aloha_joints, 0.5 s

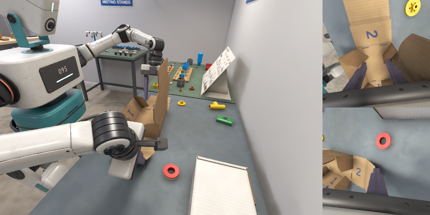R joints 105 56 -105 87 -57 71 -149, 517 -228 850, 5 50 -87, -8 -86 -50, 0. L joints 119 36 -114 89 -54 73 -51, 497 127 890, -1 -30 -95, 100 -9 2, 63. Torso joints 215. Base. Camera 612 -553 1255, -9 85 -52, 99 12 3
[2.072, 0.633, -1.996, 1.556, -0.945, 1.266, -0.891, 0.50, 1.825, 0.978, -1.826, 1.519, -0.986, 1.246, -2.605, 0.00, 0.215, 0.000, 0.000, 0.000]

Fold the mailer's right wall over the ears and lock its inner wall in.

[2.058, 0.623, -2.000, 1.554, -0.941, 1.266, -0.895, 0.49, 1.739, 1.044, -1.763, 1.591, -0.923, 1.098, -2.683, 0.18, 0.215, 0.000, 0.000, 0.000]
